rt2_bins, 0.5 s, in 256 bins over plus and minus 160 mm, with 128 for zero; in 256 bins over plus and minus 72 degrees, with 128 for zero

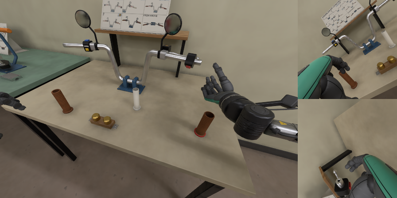R 548 -292 244, 88 11 46, 46 -36 -81, 72, tips 15 3 125, 24 90 126, 6 90 125, -10 40 66, -21 39 60. L 421 348 187, 43 -17 -88, -83 31 -47, 66, tips 15 -6 124, 23 -87 126, 7 -87 125, -10 -41 66, -22 -39 59. Base. Head -6 26. Camera 196 -10 427, 77 -9 -64, -10 -100 2

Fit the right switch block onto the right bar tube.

0 128 128 128 128 128 128 64 128 128 128 128 128 128 128 128 128 128 128 128 128 128 128 128 128 128 128 128 128 80 128 128 128 128 128 128 128 128 128 128 128 128 128 128 128 123 63 142 128 128
